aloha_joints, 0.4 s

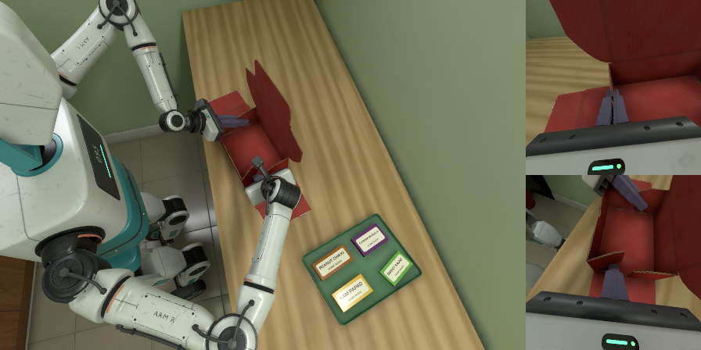R joints 81 51 -86 97 -68 63 -51, 478 -113 885, -1 59 -81, 100 1 0, 0. L joints 111 19 -135 124 -153 74 130, 538 104 887, 84 0 -55, -1 -100 0, 2. Torso joints 314. Base. Camera 353 -449 1685, 17 39 -91, 89 -46 -3
[1.934, 0.328, -2.358, 2.161, -2.673, 1.287, 2.268, 0.02, 1.421, 0.886, -1.504, 1.699, -1.194, 1.102, -0.896, 0.00, 0.314, 0.000, 0.000, 0.000]

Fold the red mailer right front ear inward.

[1.934, 0.329, -2.358, 2.161, -2.675, 1.285, 2.269, 0.00, 1.417, 0.811, -1.499, 1.719, -1.189, 1.138, -0.945, 0.00, 0.314, 0.000, 0.000, 0.000]
